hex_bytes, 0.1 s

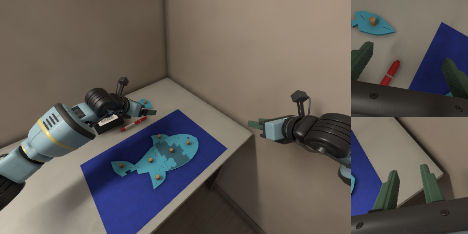R 283 373 335, -20 64 74, 97 0 26, 32. L -139 419 463, 39 67 64, 86 -1 -52, 103. Base. Head 0 46. Camera 510, 0 72 70, 100 0 0

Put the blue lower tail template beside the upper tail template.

800800800800800800B4E87472288980780A80701C800800800800800
